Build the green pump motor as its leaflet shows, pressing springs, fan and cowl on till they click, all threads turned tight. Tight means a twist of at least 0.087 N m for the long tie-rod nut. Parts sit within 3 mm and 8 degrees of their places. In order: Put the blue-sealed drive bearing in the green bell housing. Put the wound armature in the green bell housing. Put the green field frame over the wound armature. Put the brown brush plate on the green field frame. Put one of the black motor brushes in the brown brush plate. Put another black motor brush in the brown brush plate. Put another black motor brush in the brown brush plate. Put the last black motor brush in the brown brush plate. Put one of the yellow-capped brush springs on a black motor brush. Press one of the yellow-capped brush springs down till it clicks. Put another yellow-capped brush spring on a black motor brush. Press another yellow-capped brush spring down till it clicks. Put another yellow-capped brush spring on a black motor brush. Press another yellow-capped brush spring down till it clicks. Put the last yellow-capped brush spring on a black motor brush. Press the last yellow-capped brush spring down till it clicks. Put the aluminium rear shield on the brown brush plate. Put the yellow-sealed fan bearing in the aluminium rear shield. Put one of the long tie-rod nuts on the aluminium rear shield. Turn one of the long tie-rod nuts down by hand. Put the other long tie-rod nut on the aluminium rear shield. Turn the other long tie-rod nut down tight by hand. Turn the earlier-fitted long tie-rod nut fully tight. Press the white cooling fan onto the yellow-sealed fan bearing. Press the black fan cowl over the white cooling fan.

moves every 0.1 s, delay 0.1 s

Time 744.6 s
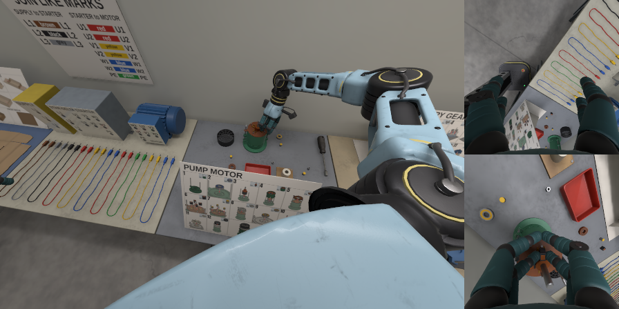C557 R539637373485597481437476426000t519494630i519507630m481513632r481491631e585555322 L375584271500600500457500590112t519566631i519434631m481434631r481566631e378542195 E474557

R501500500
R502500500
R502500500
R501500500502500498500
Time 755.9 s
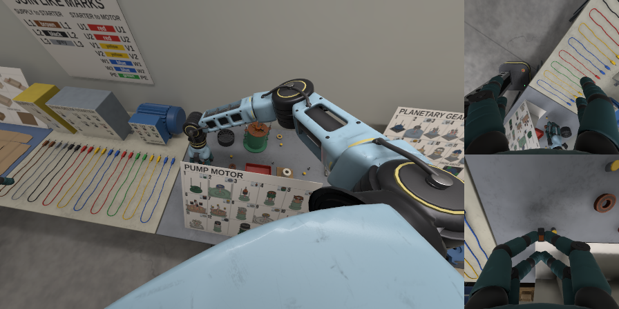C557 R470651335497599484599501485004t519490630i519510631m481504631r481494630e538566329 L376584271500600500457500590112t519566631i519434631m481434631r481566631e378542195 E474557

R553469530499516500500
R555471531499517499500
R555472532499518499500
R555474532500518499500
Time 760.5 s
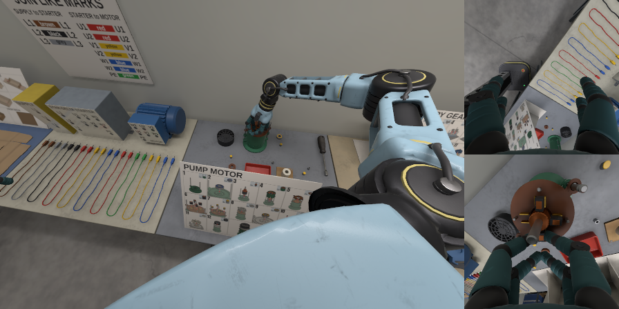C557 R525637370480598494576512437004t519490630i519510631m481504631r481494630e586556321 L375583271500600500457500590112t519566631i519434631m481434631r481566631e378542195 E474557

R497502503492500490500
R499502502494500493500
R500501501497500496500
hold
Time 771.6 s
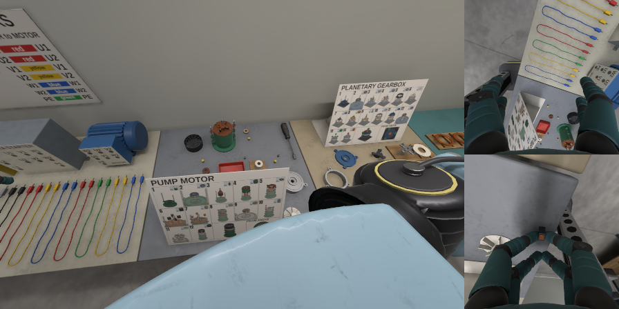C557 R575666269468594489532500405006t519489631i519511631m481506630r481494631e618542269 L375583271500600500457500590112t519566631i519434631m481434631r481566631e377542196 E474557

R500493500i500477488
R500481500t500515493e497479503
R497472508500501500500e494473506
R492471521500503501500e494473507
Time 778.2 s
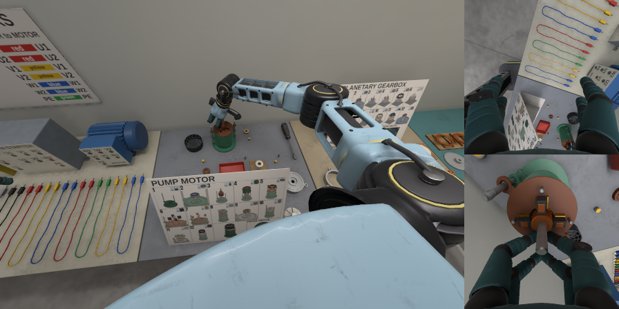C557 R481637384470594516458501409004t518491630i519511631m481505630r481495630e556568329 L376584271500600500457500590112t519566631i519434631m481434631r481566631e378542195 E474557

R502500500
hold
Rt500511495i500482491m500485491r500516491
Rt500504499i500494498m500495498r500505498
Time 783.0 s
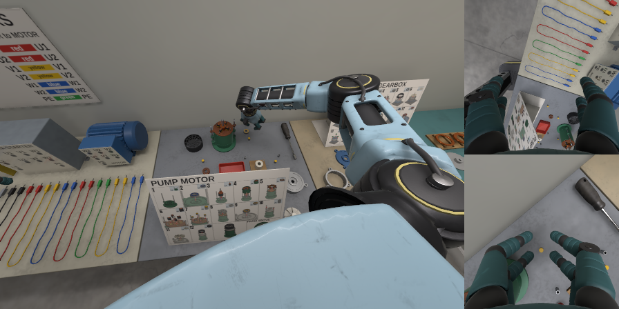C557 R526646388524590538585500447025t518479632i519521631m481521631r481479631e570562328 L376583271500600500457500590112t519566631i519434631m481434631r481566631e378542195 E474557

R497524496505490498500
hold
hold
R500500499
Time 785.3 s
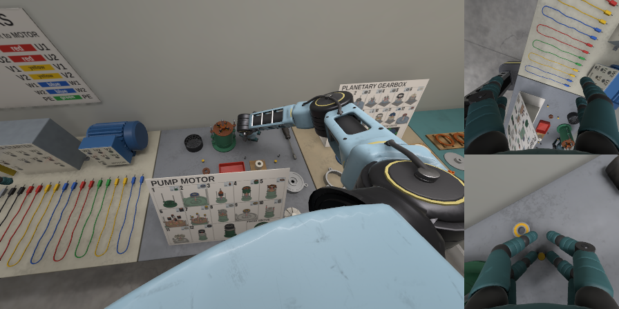C557 R525665387521587545591500458011t518488632i519514631m481515631r481486631e564573326 L376583271500600500457500590112t519566631i519434631m481434631r481566631e378542195 E474557

Rt500506500i500495500m500499500r500501500
Rt500505499i500495500r500500499
R501493499i500495500m500500499
R501482499i500495500
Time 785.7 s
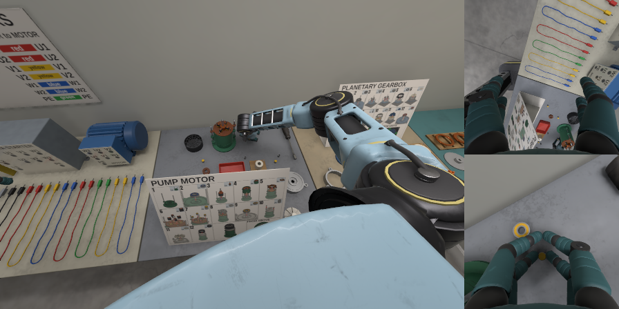C557 R525665387521587545591500458000t518494631i519509631m481514632r481487632e564573327 L376583271500600500457500590112t519566631i519434631m481434631r481566631e378542195 E474557

R503467498t500503499i500496498m500494498r500507498
R506453495i500496498m500493498
R507444492t500504498i500496497m500493498e525470500
R505440491i500496498r500506498
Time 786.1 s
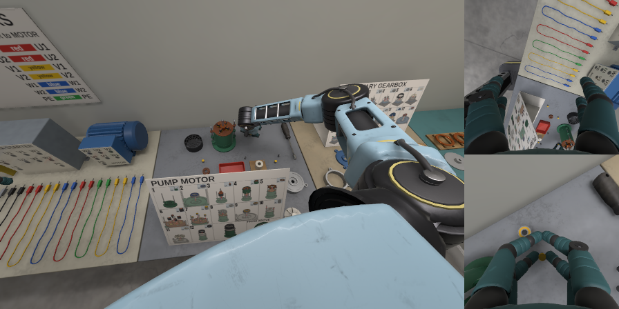C557 R526654386521587546591500458000t518495631i519508631m481513631r481488631e569568327 L376583271500600500457500590112t519566631i519434631m481434631r481566631e378542195 E474557

R501438492
R498438496
R496438501
R497440506
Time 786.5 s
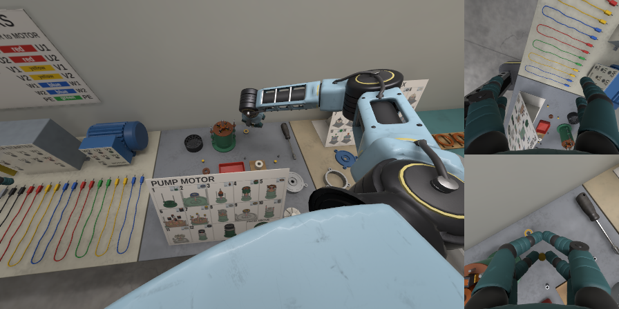C557 R525631384521586546591501458000t518495631i519508631m481513631r481488631e578557326 L375584271500600500457500590112t519566631i519434631m481434631r481566631e378542195 E474557

R498447507t500502499i500496498
R500458507
R500472505i500497498
R500485503
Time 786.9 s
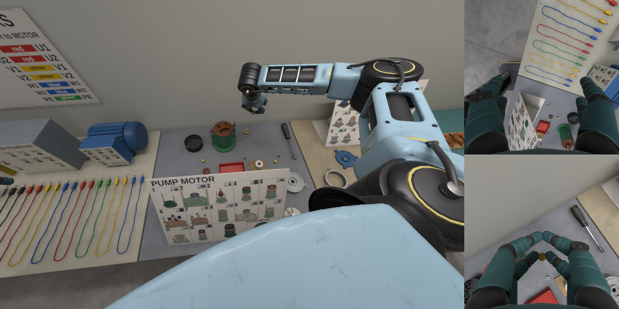C557 R525616387521587545591500458000t518495631i519508631m481513631r481488631e579552325 L376584271500600500457500590112t519566631i519434631m481434631r481566631e378542195 E474557

hold
hold
hold
B500500501
B501499510
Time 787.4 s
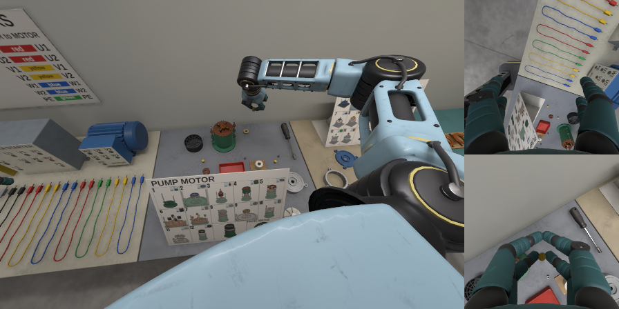C557 R525614387521587545591500458000t518495630i519508630m481513631r481488631e579551326 L376584271500600500457500590112t519566631i519434631m481434631r481566631e378542195 E474557

B504498527
B506498545
B508497558
B509497562
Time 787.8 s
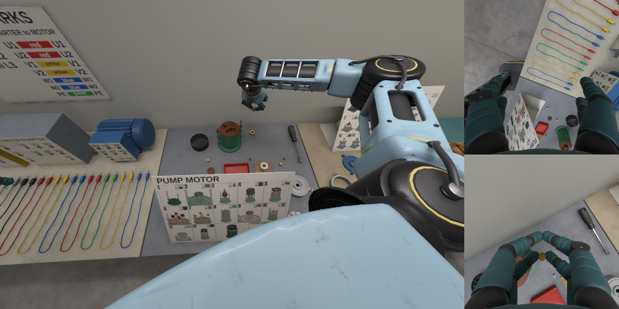C557 R524614388521587545591500458000t518495630i519508630m481513631r481488631e578551326 L375584271500600500457500590112t519566631i519434631m481434631r481566631e377542196 E474557

R500499498 B509497559
B507498548
B504498532
B501499514
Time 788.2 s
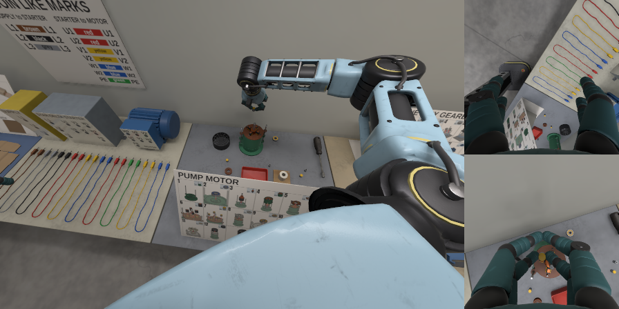C557 R525614387521587545591500458000t518495630i519508630m481513631r481488631e579551325 L376584271500600500457500590112t519566631i519434631m481434631r481566631e378542195 E474557

hold
hold
hold
hold
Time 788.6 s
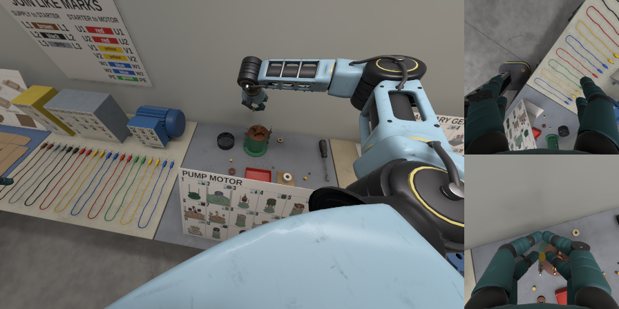C557 R525614387521587545591500458000t518495630i519508630m481513631r481488631e579551326 L376584271500600500457500590112t519566631i519434631m481434631r481566631e378542195 E474557

hold
hold
hold
R502500498500501500500
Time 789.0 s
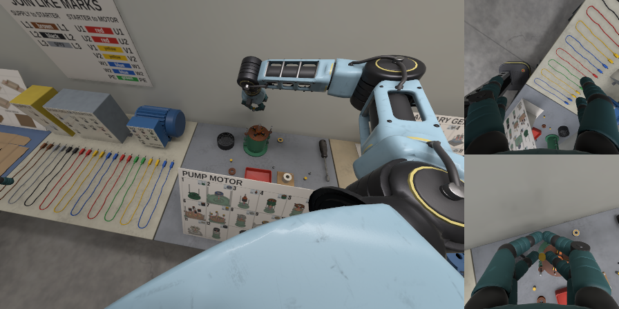C557 R525614387521587545591500458000t518495630i519508630m481513631r481488631e579551325 L376584271500600500457500590112t519566631i519434631m481434631r481566631e378542195 E474557

R508504496500504500500
R514509494500509500500
R521513492500515500500
R524514491500520500500
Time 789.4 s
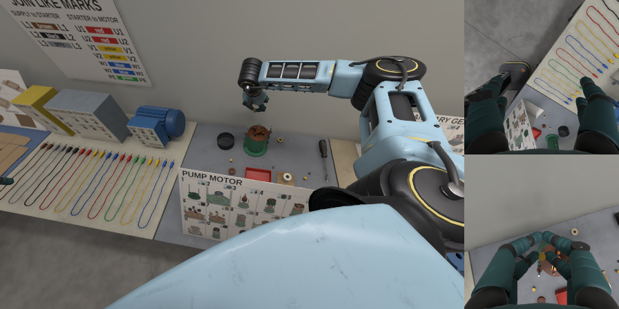C557 R527615386523587544589500454000t518495630i519508630m481513631r481488631e580552325 L376584271500600500457500590112t519566631i519434631m481434631r481566631e378542195 E474557

R525514491500522500500
R524515492500521500500
R521515493500518500500
R517515494500514500500
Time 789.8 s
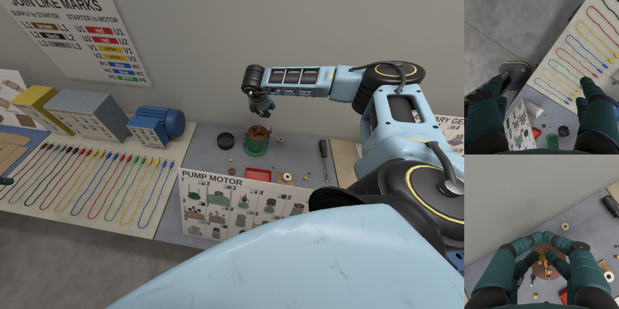C557 R535620384533587538575500434000t518495630i519508630m481513631r481488631e581554325 L376584271500600500457500590112t519566631i519434631m481434631r481566631e378542195 E474557

R511510496500509500500
hold
R502501499
hold
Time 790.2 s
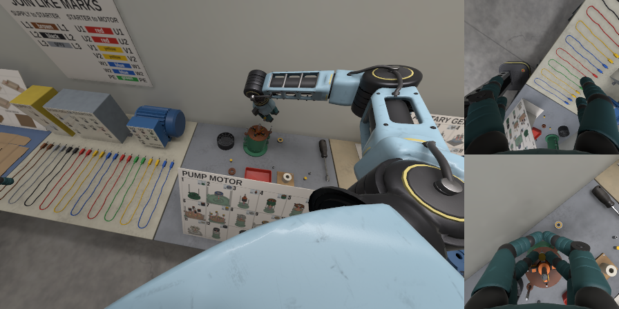C557 R539624382537587533566500425000t518495630i519508630m481513631r481488631e581555324 L376584271500600500457500590112t519566631i519434631m481434631r481566631e378542195 E474557

hold
R501509500499500499500
R501519501
R501524501
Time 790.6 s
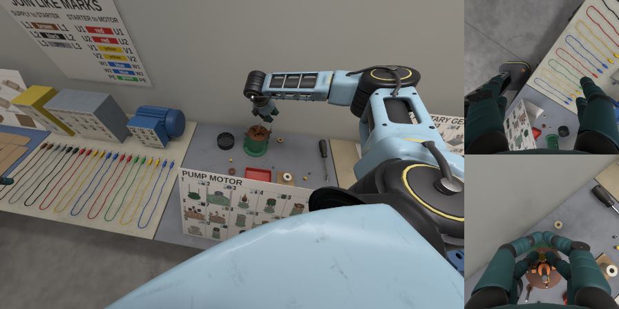C557 R539626382538587532566499425000t518495630i519508630m481513631r481488631e581556325 L376584271500600500457500590112t519566631i519434631m481434631r481566631e378542195 E474557

R501523501
R501517500499500500500
R501511499
R501507498500500500500
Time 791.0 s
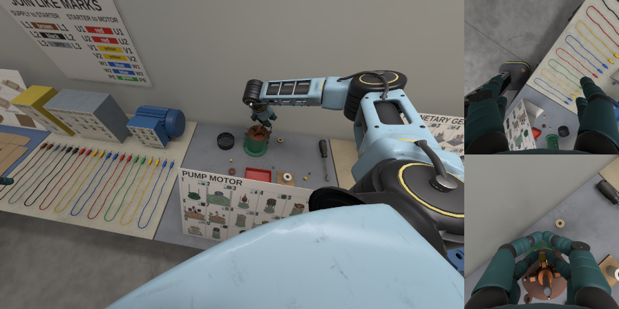C557 R539633383539587531566498425000t518495630i519508630m481513631r481488631e578559325 L376584271500600500457500590112t519566631i519434631m481434631r481566631e378542195 E474557

R501506498
R501506499
R501507499
R500505499
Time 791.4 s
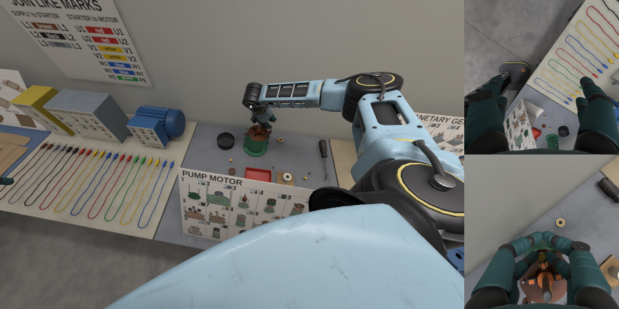C557 R539636383539587532566498425000t518495630i519508630m481513631r481488631e578560325 L376584271500600500457500590112t519566631i519434631m481434631r481566631e378542195 E474557

R500503499
hold
hold
hold
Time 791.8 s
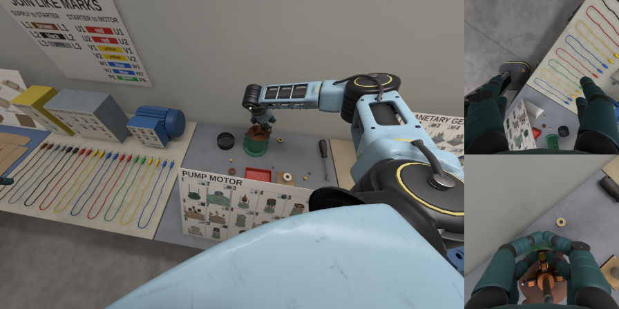C557 R539637383539587532566498425000t518495630i519508630m481513631r481488631e577560326 L376584271500600500457500590112t519566631i519434631m481434631r481566631e378542195 E474557

Rt500500499i500498499m500495498r500505498
Rt500494500i500503500m500499499r500501499
Rt500489501i500508501m500503500r500496500
Rt500488501i500510501m500504500r500495500
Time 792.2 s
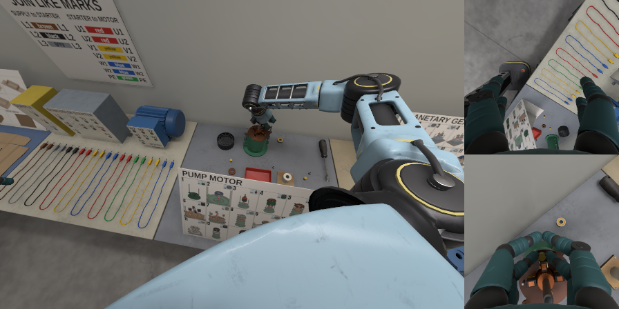C557 R539637383539587532566498425002t518492630i519509630m481514631r481487631e577560326 L376584271500600500457500590112t519566631i519434631m481434631r481566631e378542195 E474557

Rm500504500r500495500
Ri500504500
Rt501500500i500501500r500499500
Rt500501500
R501497499
R501493498
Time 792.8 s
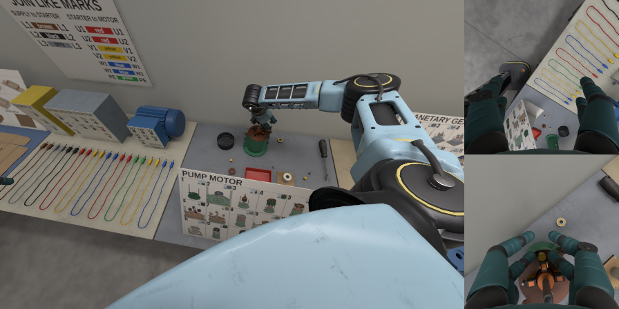C557 R539637383539587532566498425020t519482631i519518631m481518631r481482631e577560326 L376584271500600500457500590112t519566631i519434631m481434631r481566631e378542195 E474557

R501490498
R501489498
R501491498
R501494499
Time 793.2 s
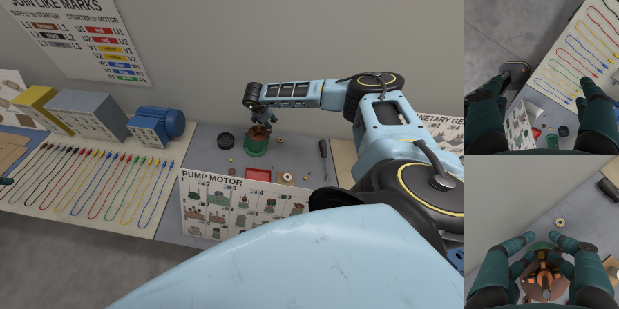C557 R539635382539587532566498425019t518483631i519518631m481518631r481483631e578559325 L376584271500600500457500590112t519566631i519434631m481434631r481566631e378542195 E474557

hold
hold
hold
Rt500505500i500495500m500495500r500506500
hold
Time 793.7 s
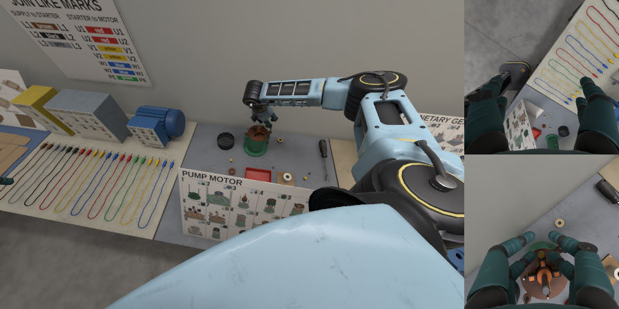C557 R539633382539587532566498425019t518483631i519518631m481518631r481483631e578559325 L376584271500600500457500590112t519566631i519434631m481434631r481566631e378542195 E474557

Rt500505500i500495500m500495500r500506500
Rt500505500i500495500m500495500r500506500
Rt500505500i500495500m500495500r500506500
Rt500505500i500495500m500495500r500506500
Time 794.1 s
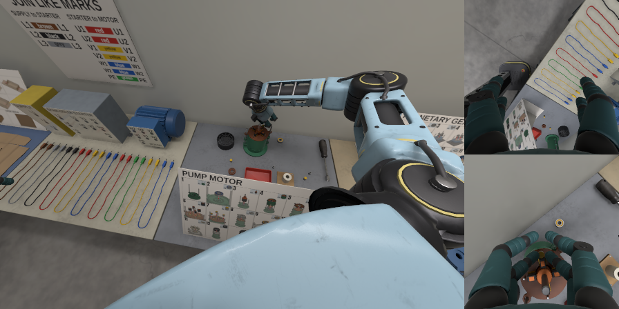C557 R539633382539587532566498425007t518489631i519512631m481512631r481489631e578559325 L376584271500600500457500590112t519566631i519434631m481434631r481566631e378542195 E474557

Rt500505500i500495500m500495500r500505500
Ri500495500m500495500
Rt500505498i500493497m500493497r500507497
R501501499t500509496i500487494m500488494r500513493
R501502499t500504498i500494497m500494497r500507497
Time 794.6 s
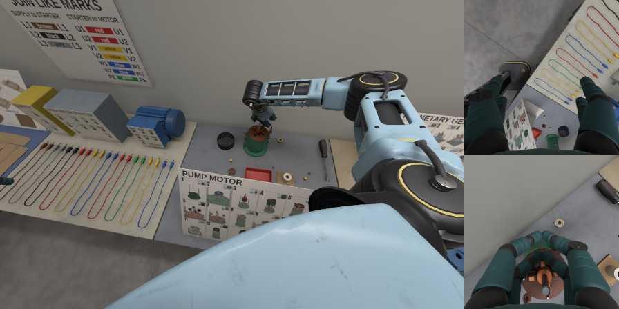C557 R539633382539587532566498425000t518494632i519507632m481507631r481494632e578559325 L376584271500600500457500590112t519566631i519434631m481434631r481566631e378542195 E474557

R501504499
R501505499
R501505499m500495498r500505498
hold
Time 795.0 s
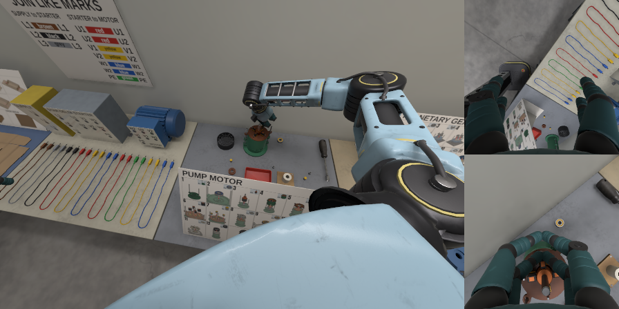C557 R539634383539587532566499425000t518495631i519507631m481507631r481495631e578559326 L376584271500600500457500590112t519566631i519434631m481434631r481566631e378542196 E474557

hold
Ri500495498
Rt500503499m500495498r500504498
R502507499
